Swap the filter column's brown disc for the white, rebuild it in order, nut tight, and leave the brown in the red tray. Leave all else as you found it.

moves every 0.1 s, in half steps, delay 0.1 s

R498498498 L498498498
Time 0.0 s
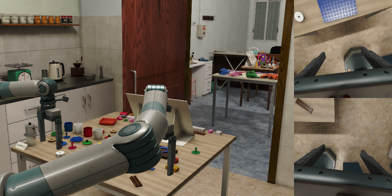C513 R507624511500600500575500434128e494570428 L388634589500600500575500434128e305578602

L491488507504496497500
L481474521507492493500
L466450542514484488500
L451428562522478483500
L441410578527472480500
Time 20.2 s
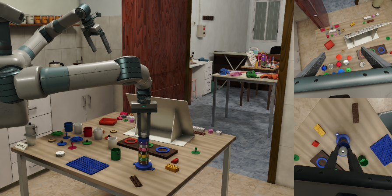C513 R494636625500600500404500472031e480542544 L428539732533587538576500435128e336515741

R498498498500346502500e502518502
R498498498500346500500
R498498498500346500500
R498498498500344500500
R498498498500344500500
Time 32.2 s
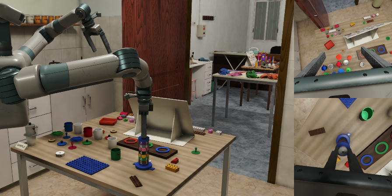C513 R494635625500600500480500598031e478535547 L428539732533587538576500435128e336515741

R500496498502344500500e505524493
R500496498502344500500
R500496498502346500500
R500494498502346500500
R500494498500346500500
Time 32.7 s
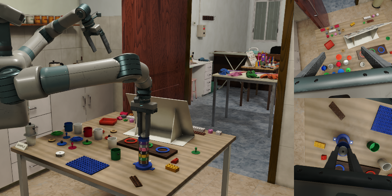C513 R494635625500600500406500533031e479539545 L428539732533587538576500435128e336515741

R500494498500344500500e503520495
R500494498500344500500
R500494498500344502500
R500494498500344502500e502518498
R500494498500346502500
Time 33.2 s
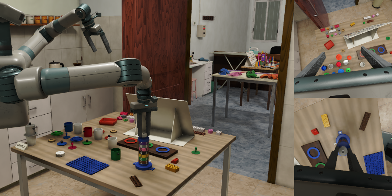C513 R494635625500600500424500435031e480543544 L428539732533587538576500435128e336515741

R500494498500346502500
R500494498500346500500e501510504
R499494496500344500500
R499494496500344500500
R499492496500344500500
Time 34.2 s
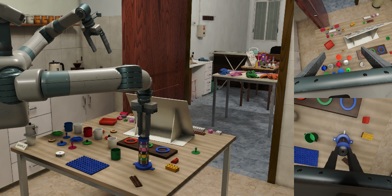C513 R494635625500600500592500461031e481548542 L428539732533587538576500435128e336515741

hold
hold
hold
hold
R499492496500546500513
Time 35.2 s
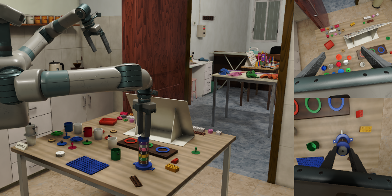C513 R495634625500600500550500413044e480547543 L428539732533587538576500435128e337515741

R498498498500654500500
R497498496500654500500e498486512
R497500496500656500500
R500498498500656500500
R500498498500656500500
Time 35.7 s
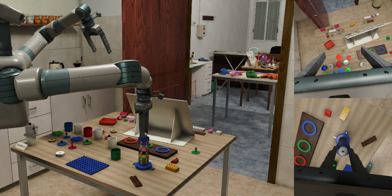C513 R494635625500600500450500413044e480543544 L428539732533587538576500435128e336515741

R499498496500654500500
R497498496500654500500e497486509
R497500496500654500500
R498500498500656500500
R498498498500656500500
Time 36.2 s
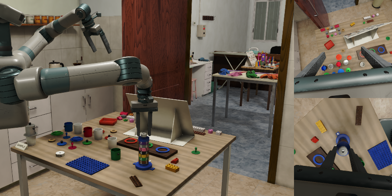C513 R494635625499600500400499499044e480541545 L428539732533587538576500435128e336515741

R500498498500656500500e496480513
R500498498500654498500
R498498498500654500500
R498498498500654500500
R499498496500656500500
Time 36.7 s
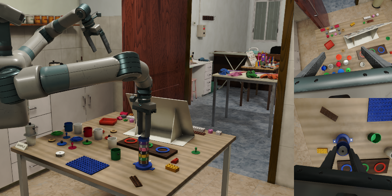C513 R494635625500600500448500586044e479536546 L428539732533587538576500435128e336515741

R499500496500656500500
R499498496500656500500e493476519
R499498496500654500500
R498498498500654500500
R498498498498654500500
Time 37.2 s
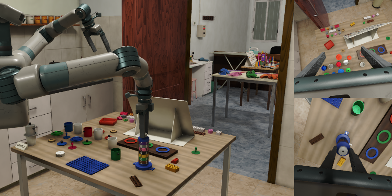C513 R494635625500600500548500588044e477531549 L428539732533587538576500435128e336515741

R500498498498656500500
R499498496498648500500
R500498498500610500500
R497498496500558500460
R497498496500482500460
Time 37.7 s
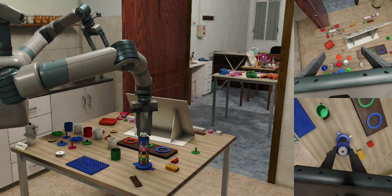C513 R494635625500600500598500522044e476527552 L428539732533587538576500435128e336515741

R497498496500418500460
R499498496500376500490
R499498496502356500490
R499498496502348500490e509528491
R500496498502346500500
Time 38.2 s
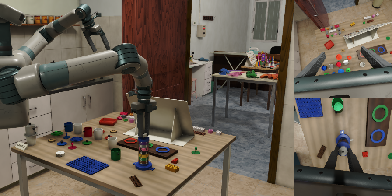C513 R494635625500600500559500581031e477531549 L428539732533587538576500435128e336515741

R500496498502346500500
R500496498502346500500
R500496498502346500500
R500496498502344500500
R500496498502344500500
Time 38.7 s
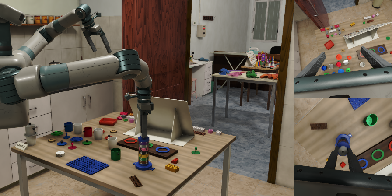C513 R494635625500600500461500592031e479536547 L428539732533587538576500435128e336515741

R500496498500344500500e505526493
R500496498500346502500
R500496498500346502500
R500496498500346502500e503522495
R500496498500344502500
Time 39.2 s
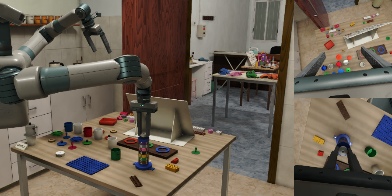C513 R494635625500600500401500513031e480541545 L428539732533587538576500435128e336515741

R500494498500344502500
R500494498500344502500e502518498
R500494498500346502500
R500494498500346502500
R500494498500346500500e502516500
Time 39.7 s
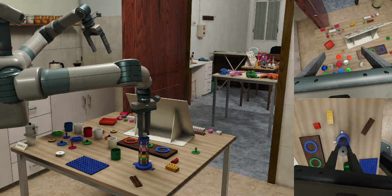C513 R494635625500600500439500421031e480544543 L428539732533587538576500435128e336515741

R499494496500344500500
R499494496500344500500
R497496496500344500500e501510504
R497500496500346500500
R498498498500346500500
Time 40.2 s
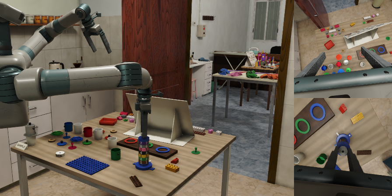C513 R494634625500600500538500407031e480546543 L428539732533587538576500435128e336515741

R500496498500344500500
R498496498500352500500
R497498496500390500500
hold
hold
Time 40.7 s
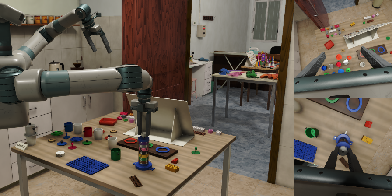C513 R494634625499600500595500468031e481548542 L428539732533587538576500435128e336515741

hold
hold
hold
R500484498
R495468497
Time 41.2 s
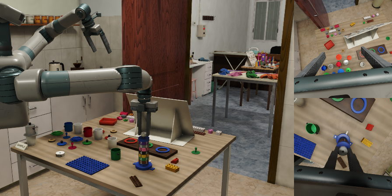C513 R494634625499600500596500471031e481548542 L428539732533587538576500435128e336515741

R478446485e498464484
R453440471
R426470454
R408518443
R408566441
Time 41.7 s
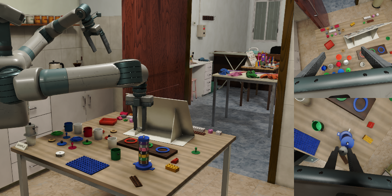C513 R485627619500600500596500471031e480542536 L428539732533587538576500435128e336515741

R415598446
R426616454e505564477
R433628460e504572489
R440632465e501574496
R447636468
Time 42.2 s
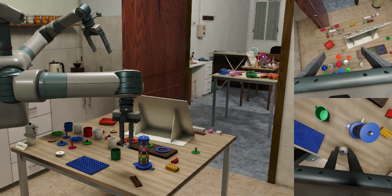C513 R471649611500600500596500471031e481554531 L428539732533587538576500435128e336515741

R456632474
R467624481
R480600487
R489572492
R495546495
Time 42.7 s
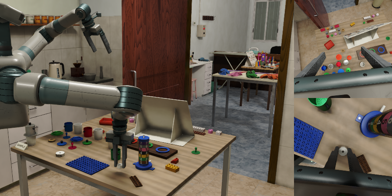C513 R465672607499600500596501471031e480568532 L428539732533587538576500435128e336515741

R495528497
R498516498
hold
hold
hold
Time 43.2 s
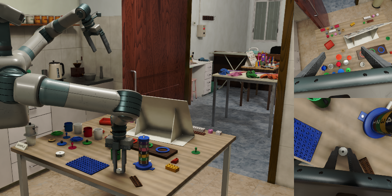C513 R465676607500600500596500471031e480571532 L428539732533587538576500435128e336515741

R500500498500498500521
hold
hold
hold
R498486498500500500524
R498464498
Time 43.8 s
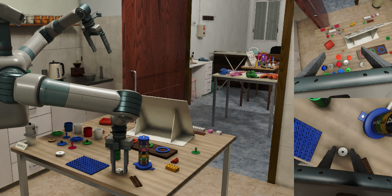C513 R465676607499600500596500472067e480571532 L428539732533587538576500435128e336515741

R503434495502502500500
R511406494502506500500
R525388490500508500500e505428477
R538382486500510500500e504420471
R551380490500512500500
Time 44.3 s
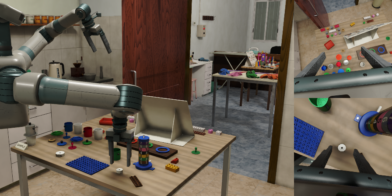C513 R467661606500600500595500469076e481560528 L428539732533587538576500435128e336515741

R561384499500512500500
R569390516500514500500
R574396533498512500500
R575408551498514500500
R575418568500512500500
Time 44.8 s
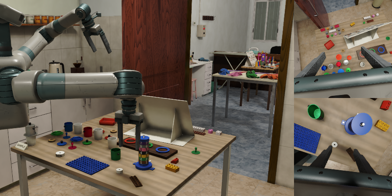C513 R480640609500600500592500461076e481548528 L428539732533587538576500435128e337515741

R572444576500514500500
R569476579500514500500
R554518565500512498500
R533558542e499534559
R515574520502504498500e499540536
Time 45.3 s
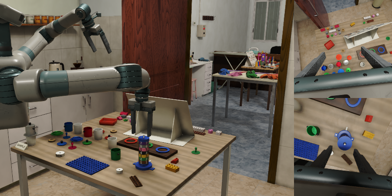C513 R493634623499600499588501453076e481548542 L428539732533587538576500435128e337515741

R505568503e501538518
R500548498
R500524498
hold
hold
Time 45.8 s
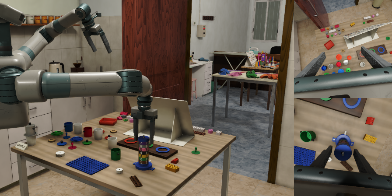C513 R494644625499600500588500452076e481553544 L428539732533587538576500435128e336515741

hold
hold
hold
R499498496500500500492
hold
R497498496500500500492
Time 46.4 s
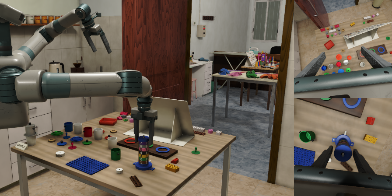C513 R494645625500600500588500452068e481553544 L428539732533587538576500435128e336515741

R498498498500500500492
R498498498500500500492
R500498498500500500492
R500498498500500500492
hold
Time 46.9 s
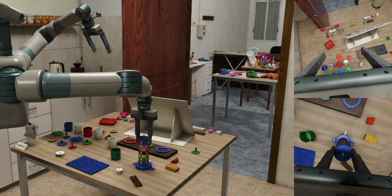C513 R494645625500600500588500452056e481553544 L428539732533587538576500435128e336515741

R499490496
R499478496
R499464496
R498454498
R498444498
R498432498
